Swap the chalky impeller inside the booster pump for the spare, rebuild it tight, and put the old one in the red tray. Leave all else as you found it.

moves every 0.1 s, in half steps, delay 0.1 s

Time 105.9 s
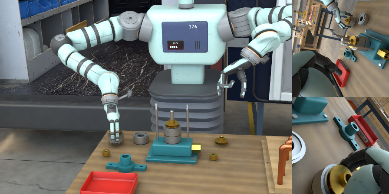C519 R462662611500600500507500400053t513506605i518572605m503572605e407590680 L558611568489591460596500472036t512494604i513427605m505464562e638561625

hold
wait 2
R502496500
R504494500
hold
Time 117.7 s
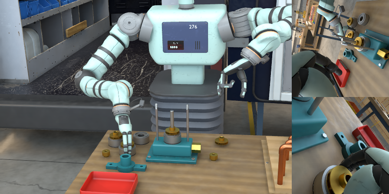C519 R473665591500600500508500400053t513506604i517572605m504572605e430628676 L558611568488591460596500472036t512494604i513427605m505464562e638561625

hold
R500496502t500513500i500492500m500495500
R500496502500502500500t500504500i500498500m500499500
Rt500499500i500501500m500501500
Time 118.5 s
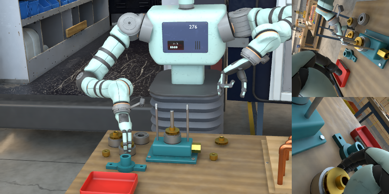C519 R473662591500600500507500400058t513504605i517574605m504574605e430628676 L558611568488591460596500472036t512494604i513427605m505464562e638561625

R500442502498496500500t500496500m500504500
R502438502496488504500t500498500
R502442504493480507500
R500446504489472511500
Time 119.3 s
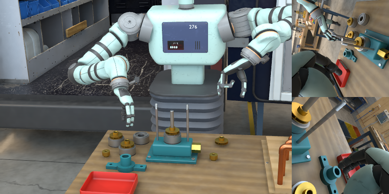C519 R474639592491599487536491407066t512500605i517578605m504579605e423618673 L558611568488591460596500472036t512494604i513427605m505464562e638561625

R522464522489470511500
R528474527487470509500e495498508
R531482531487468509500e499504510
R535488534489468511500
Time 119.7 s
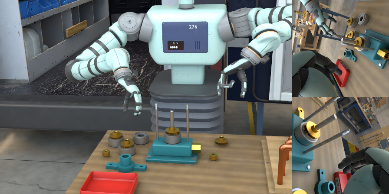C519 R479632596488596475558486420066t512500605i517578605m504579605e420615674 L558611568488591460596500472036t512494604i513427605m505464562e638561625

R535492534489470511500
R535494532489470511500
R537496532489470511500
R539500528489470511500
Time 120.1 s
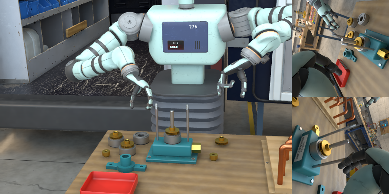C519 R487631603487592463577486437066t512500605i517578605m504579605e420616675 L558611568488591460596500472036t512494604i513427605m505464562e638561625

R540504524489468509500
R540508518489468509500
R541514514487470511500
R541518508487470511500
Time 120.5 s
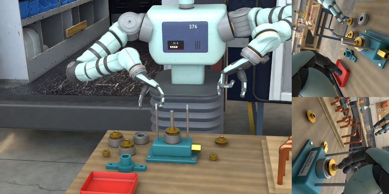C519 R497633607490586450592489462066t512500605i517578605m504579605e422618675 L558611568488591460596500472036t512494604i513427605m505464562e638561625

R540520502489468511500
R538520500489468511500e519512486
R536522498489470511500
R535524493489470511500
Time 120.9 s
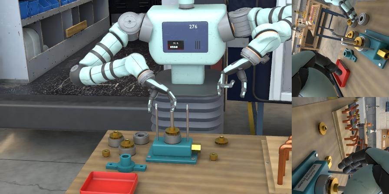C519 R505638607495581442598494482066t512500605i517578605m504579605e425620672 L558611568488591460596500472036t512494604i513427605m505464562e638561625

R530528485489470509500
R525536466491478505500
R519544452496490504500
R512538455498496502500
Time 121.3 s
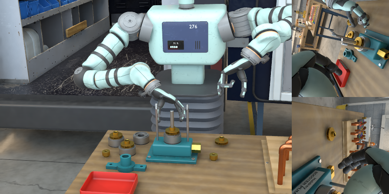C519 R512646600501577436600499501066t512500605i517579605m504579605e429621668 L558611568488591460596500472036t512494604i513427605m505464562e638561625

R504526464
R500514482
R498502496
R498496502
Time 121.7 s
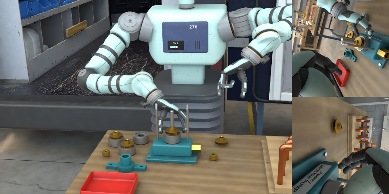C519 R513651593502577436600500502066t512500605i517578605m504579605e433623665 L558611568488591460596500472036t512494604i513427605m505464562e638561625

hold
R498496500
R499498490
R498500480
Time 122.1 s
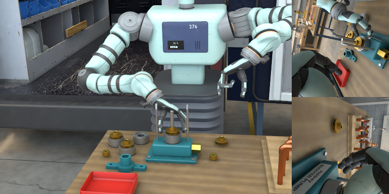C519 R513651593502577436600500502066t512500605i517578605m504579605e433622665 L558611568488591460596500472036t512494604i513427605m505464562e638561625

R498500476
R499500474
R498500476
R500498480
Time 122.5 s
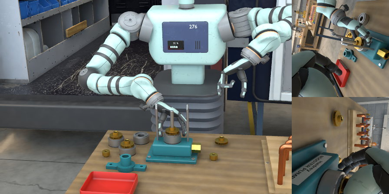C519 R513652587501577436600500502066t512500605i517578605m504579605e435621662 L558611568488591460596500472036t512494604i513427605m505464562e638561625

R499498490
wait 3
Rt500499500
R498498502
Rt500498499
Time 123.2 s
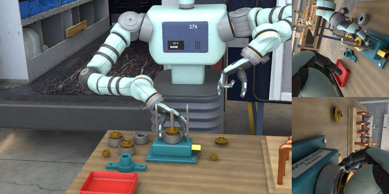C519 R513652585501577436600500502064t513502605i517578605m504579605e436620660 L559611568488591460596500472036t512494604i513427605m505464562e638561625

hold
R498498502
hold
Rt500496500
Rt500504500i500495500m499495500
Ri500490500
Ri500496500m500495500
Rt500499500i500501500m500495500
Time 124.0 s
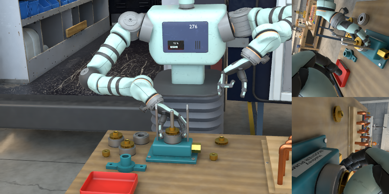C519 R513652584501577436600500502057t513504604i517573605m503574605e436620660 L558611568488591460596500472036t512494604i513427605m505464562e638561625

Rm500495500
Rt500507500i500495500m500498500
Rt501516500i500490500m500497500
R498486504t501523498i500486499m500495499
R500468504t501521498i500488499
R500448502i500487499m500493499
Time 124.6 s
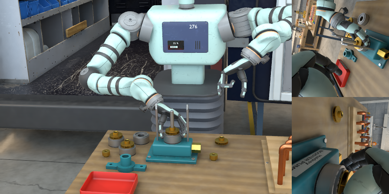C519 R512651585501577436600500502053t513506605i518573605m503572605e435619660 L558611568488591460596500472036t512494604i513427605m505464562e638561625

R500436502e493476485
R502432504
R500432504
R500432502
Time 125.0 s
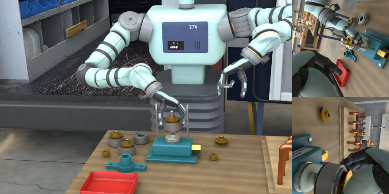C519 R512639585501577436600500502053t513507605i518573605m503572605e434615657 L558611568488591460596500472036t512494604i513427605m505464562e639561625

R500434502
R500434504
R500432504
R492432503
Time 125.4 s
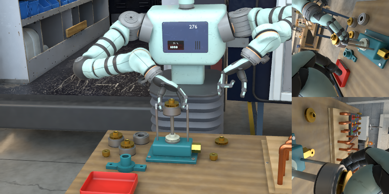C519 R512625585501577436600500502053t513507605i518573605m503572605e432606653 L558611568488591460596500472036t512494604i513427605m505464562e639561625

R478434502
R460450502
R437472504
R425490505e462500538
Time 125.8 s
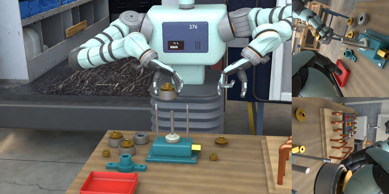C519 R508612584501577436600500502053t513507605i518573605m503572605e428597652 L559611568488591460596500472036t512494604i513427605m505464562e639561625

R421496504
R421498502
R423498503
R425496503
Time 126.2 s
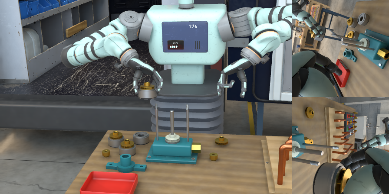C519 R491612585502577436600500502053t513507605i518573605m503572605e420597662 L558611568488591460596500472036t512494604i513427605m505464562e639561625

R425496503
R433496503
R447496505
R466496503
